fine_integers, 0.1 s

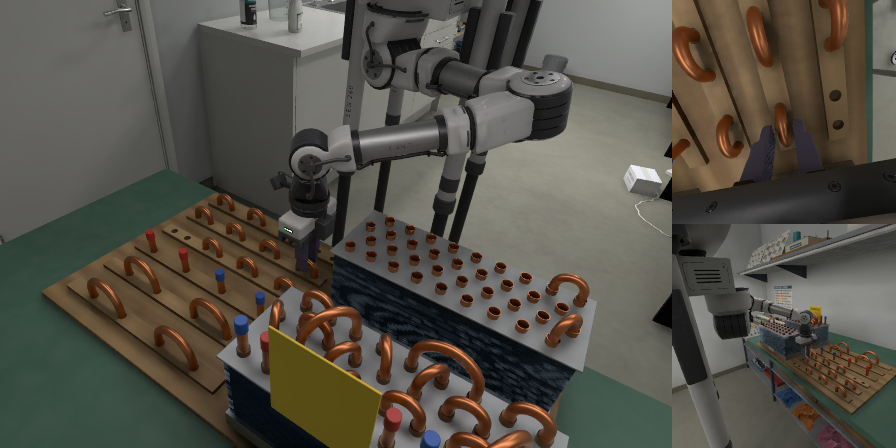R 612 61 53, -1 0 -100, -100 -1 1, 22. Base. Camera 1113 415 596, -69 -41 -59, -55 83 7
61222,6099,5342,22266,-22040,-67,2170,0,0,0

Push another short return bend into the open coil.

61261,6111,5116,22279,-22053,-48,2170,5,-1,0
